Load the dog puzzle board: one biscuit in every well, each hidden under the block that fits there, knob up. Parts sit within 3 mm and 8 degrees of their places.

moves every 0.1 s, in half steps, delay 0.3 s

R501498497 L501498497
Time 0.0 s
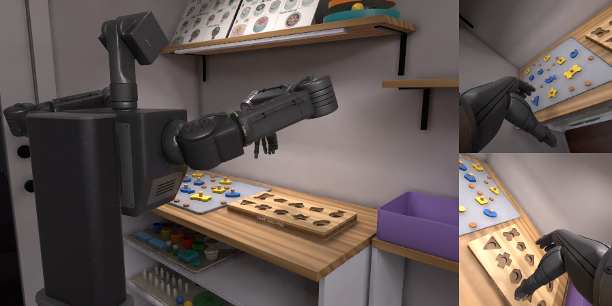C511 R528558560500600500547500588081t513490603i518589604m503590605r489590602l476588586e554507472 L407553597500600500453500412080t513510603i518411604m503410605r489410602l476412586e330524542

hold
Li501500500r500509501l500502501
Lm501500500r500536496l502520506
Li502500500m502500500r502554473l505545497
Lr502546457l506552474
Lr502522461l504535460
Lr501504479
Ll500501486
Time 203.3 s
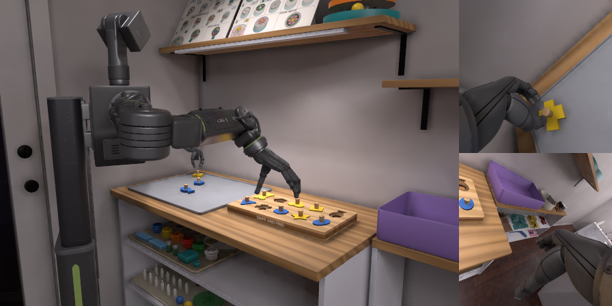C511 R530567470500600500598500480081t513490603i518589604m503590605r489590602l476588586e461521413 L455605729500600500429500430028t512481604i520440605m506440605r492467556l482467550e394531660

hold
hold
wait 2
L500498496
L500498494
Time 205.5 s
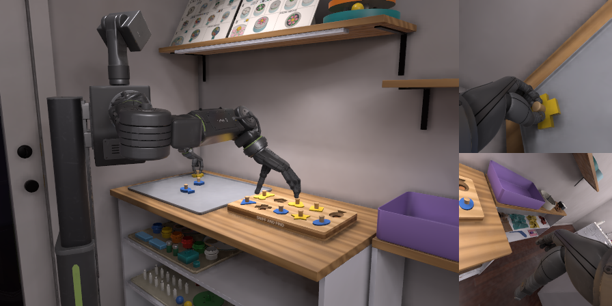C511 R530567470500600500598500480081t513490603i518589604m503590605r489590602l476588586e461521413 L454614729500600500429500430012t512473604i520448605m506449605r492466555l482467550e398537659

Li499507498r500500498l501500498
L499496498r500500498
L499480498r500500498l501500498
L499460498
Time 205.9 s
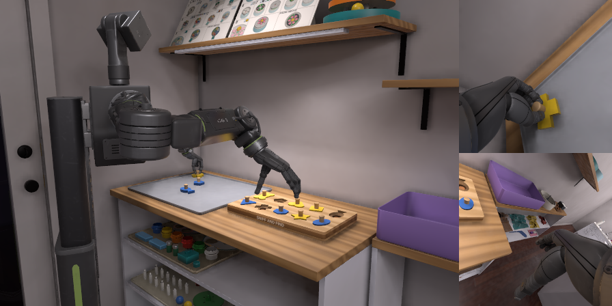C511 R530567470500600500598500480081t513490603i518589604m503590605r489590602l476588586e461521413 L454614729500600500429500430008t512472604i520450606m505452605r492466554l482467548e398537659

L505430491i498508497r500500498l500500498
L517406478500504500500
L543402446500508500500
L569414415500514500500r500500498l500499498
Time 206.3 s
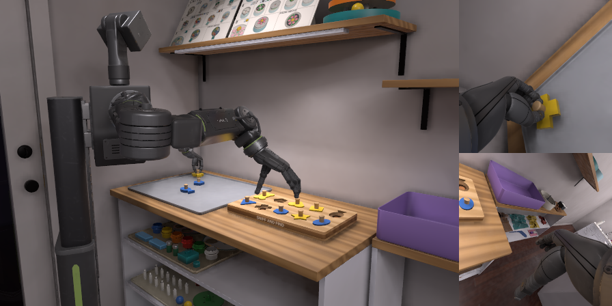C511 R530567470500600500598500480081t513490603i518589604m503590605r489590602l476588586e461521413 L455611729500600500429500430008t512471604i521449606m505452605r492467552l483467546e397536660

L593442382499518498500
L607466361499520498500
L612484348499522498500
L612492342500522500500r500499499l500499499
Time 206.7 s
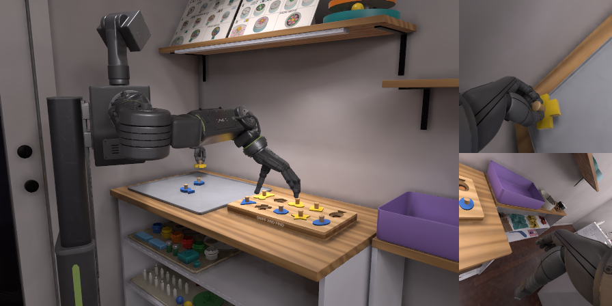C511 R530567470500600500598500480081t513490603i518589604m503590605r489590602l476588586e461521413 L460597723500600500426500432008t512471604i520450606m505452605r492467550l482467545e391528661

L608496339498524501500
L603498337498522501500e552520501
L598498334497522499500
L595498331499522498500r499499500
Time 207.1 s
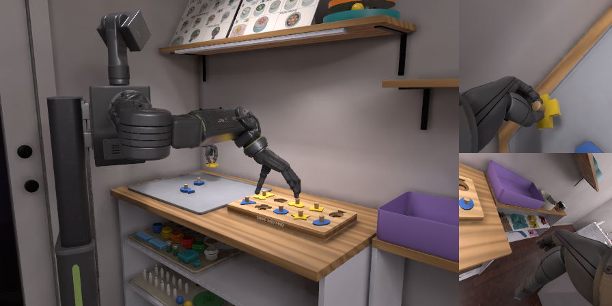C511 R530567470500600500598500480081t513490603i518589604m503590605r489590602l476588586e461521413 L478593700500600501419500441008t512471604i520450606m505452605r492467548l482466543e392527661

L590498329499524498500
L587498328499524498500
L582498326500524500500
L577498324500522500500i498509497r500499499e599540472
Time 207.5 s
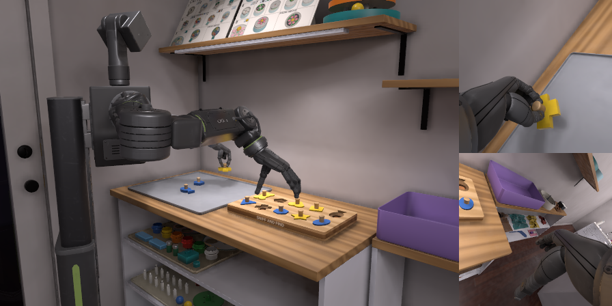C511 R530567470500600500598500480081t513490603i518589604m503590605r489590602l476588586e461522413 L495593673500600500412500452008t512471604i520450606m505452605r492466548l482465543e401531661

L574498322500522500500e605534465
L570498322497522499500
L564498320497524499500
L559498318499524498500
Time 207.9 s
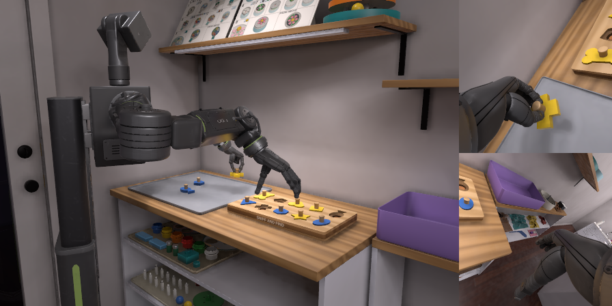C511 R530567470500600500598500480081t513490603i518589604m503590605r489590602l476588586e461522413 L509593645500600501407500464008t512471604i520450606m505452605r491465547l482465543e415538658

L555498317500524500500e611530426
L550498317500524500500e610524418
L544500323499522498500e601520413
L538506339499520498500e588520412
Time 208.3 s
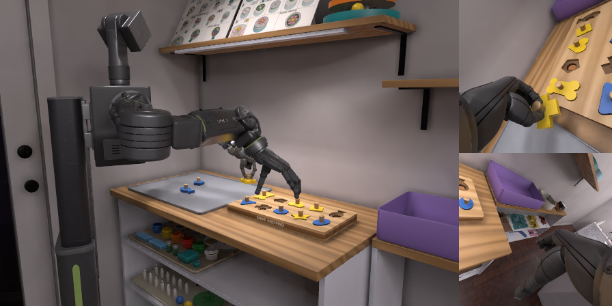C511 R530567470500600500598500480081t513490603i518589604m503590605r489590602l476588586e461521413 L520593616500600500403500476008t512471604i520450606m505452605r491464547l482465542e432543650

L527524371499516498500
L517544407499514498500
L508554445
L501550476
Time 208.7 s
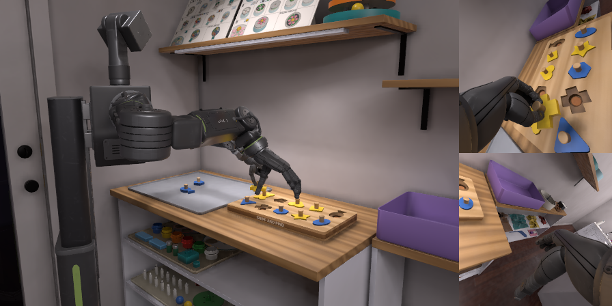C511 R531567470500600500598500480081t513490603i518589604m503590605r489590602l476588586e461521413 L529594587500600500401500488008t512471604i520450606m505452605r491464547l482465542e449547636

L497538493
L498524501
L498512501
L498506501
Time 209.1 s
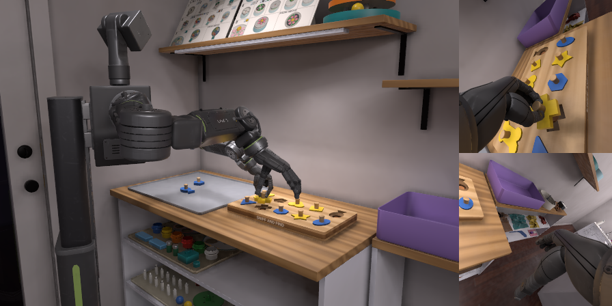C511 R530567470500600501598500480081t513490603i518589604m503590605r489590602l476588586e461521413 L531601575500600500400500494008t512471604i520450606m505452605r491464547l482465542e454552628

hold
hold
hold
hold
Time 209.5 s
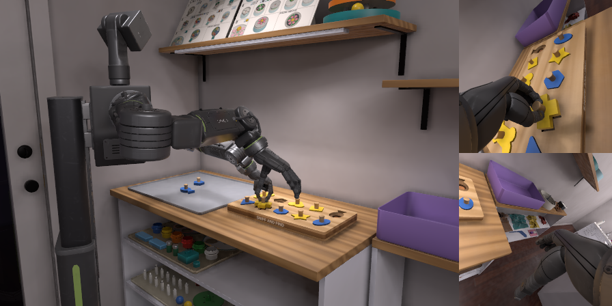C511 R530567470500600501598500480081t513490603i518589604m503590605r489590602l476588586e461521413 L531604574500600500400500495008t512471604i520450606m505452605r491464547l482465542e454553627

hold
L497498503
L495498504
hold
Lt501490497m500503499
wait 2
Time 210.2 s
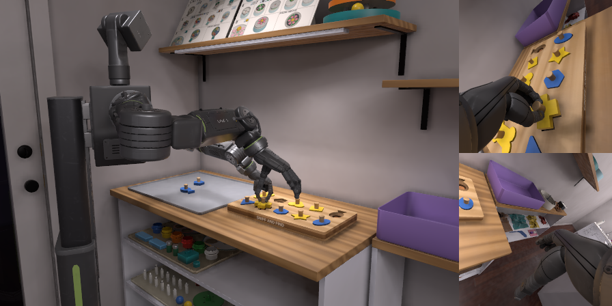C511 R531567470500600501598500480081t513490603i518589604m503590605r489590602l476588586e461521413 L531605575501600500400501495008t512471604i520450606m505452605r491464547l482465542e454554627

L499500503500498500500
L498502505500496500500
L498504505
L498506505500496500500
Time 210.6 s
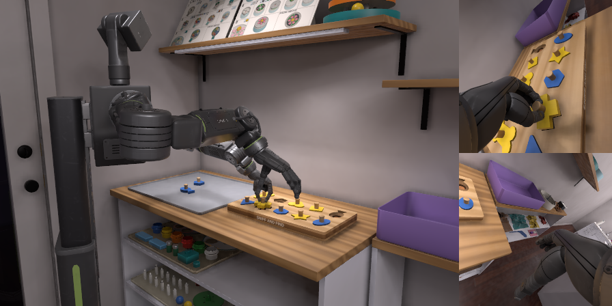C511 R530567470500600501598500480081t513490603i518589604m503590605r489590602l476588586e461521413 L531605575501600500400501495008t512472604i520450606m505452605r491464547l482465542e453554627

L499510503
L498510501
L498512501
L496512501
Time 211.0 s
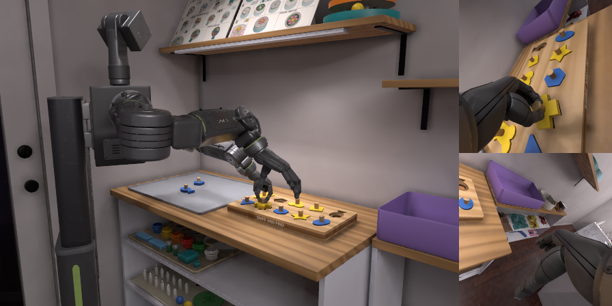C511 R530567470500600501598500480081t513490603i518589604m503590605r489590602l476588586e461521413 L531606576500600500400500492008t512472604i520450606m505452605r491464547l482465542e453554627

L496512501
Li498510496
hold
L497498503
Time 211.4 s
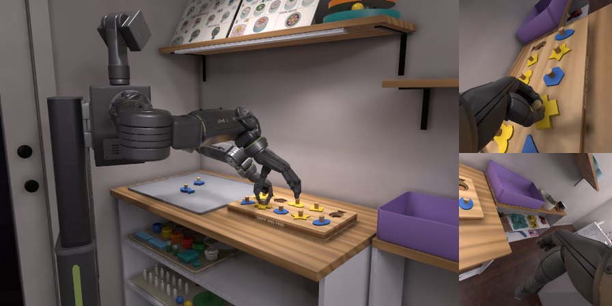C511 R530567470500600501598500480081t513490603i518589604m503590605r489590602l476588586e461521413 L531607575501600500400501492008t512471604i520449606m505452605r491464547l482465542e453555627

hold
hold
hold
hold
hold
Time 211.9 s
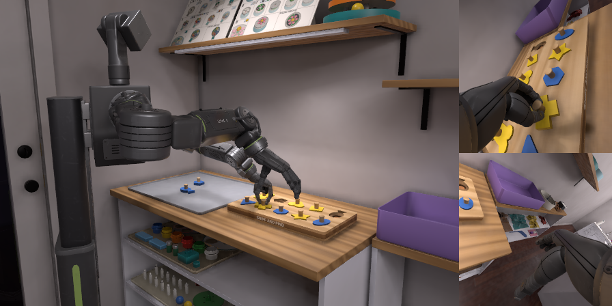C511 R530567470500600501598500480081t513490603i518589604m503590605r489590602l476588586e461521413 L531607575500600500400500492008t512471604i520450606m505452605r491464547l482465542e453555626

hold
L497498499500502500500
L499498498
L499502498
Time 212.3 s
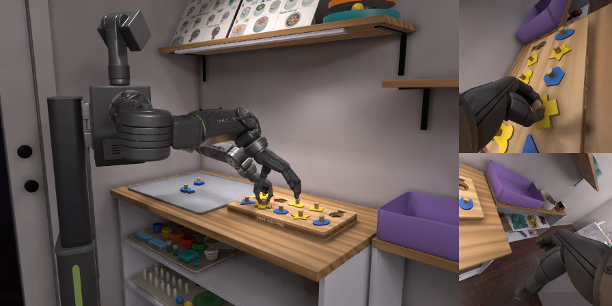C511 R530567470500600501598500480081t513490603i518589604m503590605r489590602l476588586e461521413 L531607575500600500400500492008t512471604i520450606m505452605r491464547l482465542e453555627

L498506501498502501500
L496510501
L496510501
hold
L498500501500500500500
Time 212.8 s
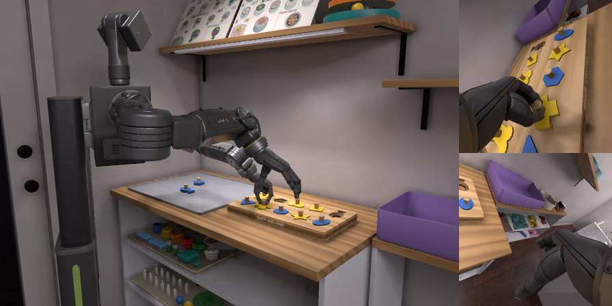C511 R530567470500600501598500480081t513490603i518589604m503590605r489590602l476588586e461521413 L531607575500600500400500493008t511471604i520450605m505452605r491464547l482465542e453555626

hold
hold
hold
hold
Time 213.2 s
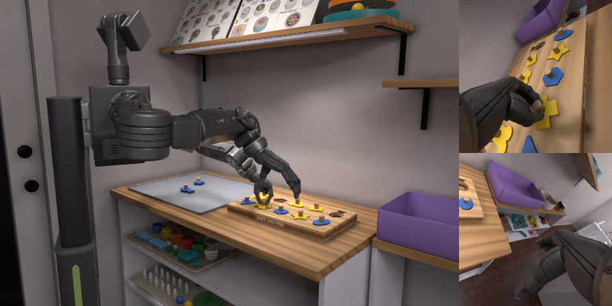C511 R530567470500600501598500480081t513490603i518589604m503590605r489590602l476588586e461521413 L531607575500600500400500493008t511471604i520450605m505452605r491464547l482465542e453555626

hold
hold
L497496499
L497494499
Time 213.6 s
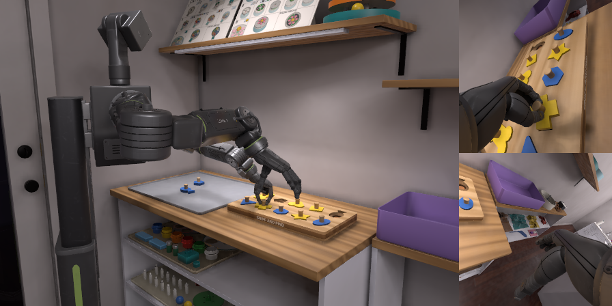C511 R531567470500600501598500480081t513490603i518589604m503590605r489590602l476588586e461521413 L532608575500600500400500493008t511472604i520450605m505452605r491464547l482465542e453555626

L497496499
L497502499
L498506501
L496508501
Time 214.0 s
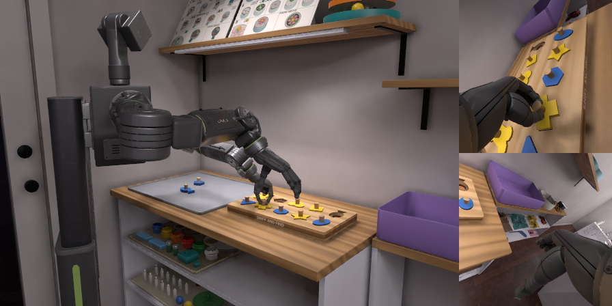C511 R531567470500600501598500480081t513490603i518589604m503590605r489590602l476588586e461521413 L532607575500600500400500493008t511472604i520450605m505452605r491464547l482465542e453555626

hold
hold
hold
hold
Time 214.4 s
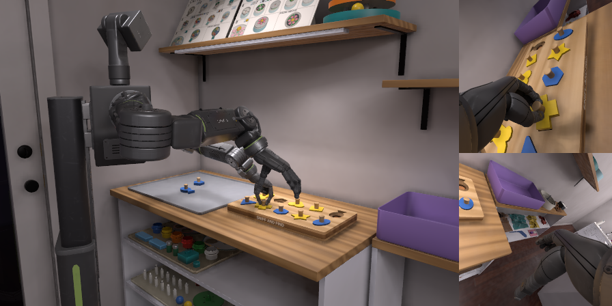C511 R530567470500600501598500480081t513490603i518589604m503590605r489590602l476588586e461521413 L532608575500600500400500493008t511472604i520450605m505452605r491464547l482465542e453555626

Lt501495499i499505499m500502500
Lt501500500i500500501m500501500
Lt500501500i500499500m500499500
Lt500501500i500498500m500498500
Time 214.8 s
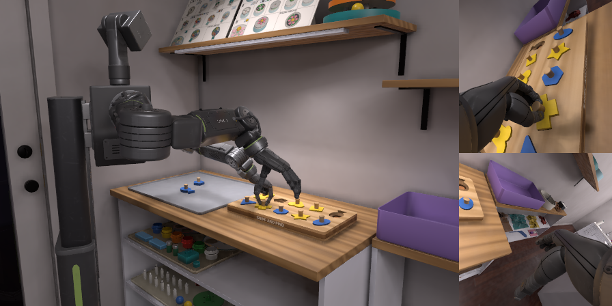C511 R530567470500600501598500480081t513490603i518589604m503590605r489590602l476588586e461521413 L532608575500600500400500493008t511472604i520450605m505452605r491464547l482465542e453555626

L497500499500498500500t500502500i500498499m500497500
Lt500503500i500497500m500497500
Lt501504500i500496500m500493499r500500502l500501502
L498498501500500500500m501493499r500501503l500501504
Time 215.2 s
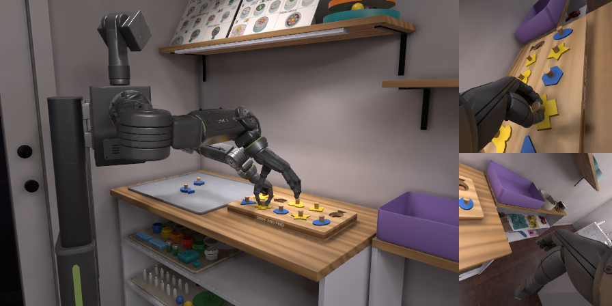C511 R530567470500600501598500480081t513490603i518589604m503590605r489590602l476588586e461521413 L531608575500600500400500493011t511474604i520449606m505451606r491464547l482465542e453555626

Lt502501500m501496500r500501506l500501503
Lr500501505l501501505
L497488503t501504500i500496499m500497500
L497470503500502500500i500496500l501501503
